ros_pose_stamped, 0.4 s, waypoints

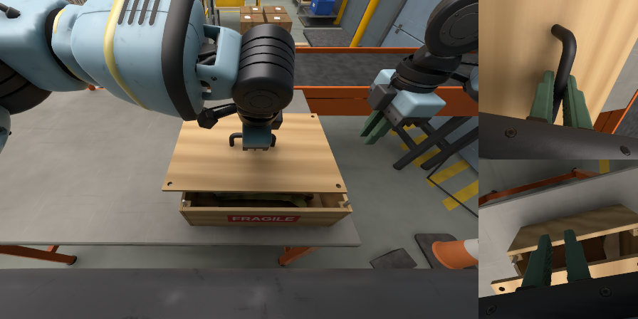R 472 -291 204, -1 0 -100, -100 2 1, 15. L 482 -31 190, 41 -1 -91, 91 -1 41, 11. Base. Head 0 53. Camera 197 0 479, 60 0 -80, 0 -100 0
right_pose: {position: {x: 0.4721, y: -0.2914, z: 0.2038}, orientation: {x: 0.701, y: -0.714, z: -0.004, w: 0.005}}
right_gripper: {position: 0.0152}
left_pose: {position: {x: 0.4823, y: -0.0306, z: 0.1901}, orientation: {x: 0.694, y: 0.688, z: 0.147, w: 0.152}}
left_gripper: {position: 0.0114}
base: {forward: 0.0000, left: 0.0000, turn_left: 0.000}
head: {pan: 0.001, tilt: 0.925}

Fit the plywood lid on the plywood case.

right_pose: {position: {x: 0.4722, y: -0.2909, z: 0.2041}, orientation: {x: 0.700, y: -0.714, z: -0.004, w: 0.005}}
left_pose: {position: {x: 0.4758, y: -0.0365, z: 0.1907}, orientation: {x: 0.694, y: 0.688, z: 0.147, w: 0.153}}
left_gripper: {position: 0.0000}
base: {forward: 0.0001, left: 0.0002, turn_left: 0.000}
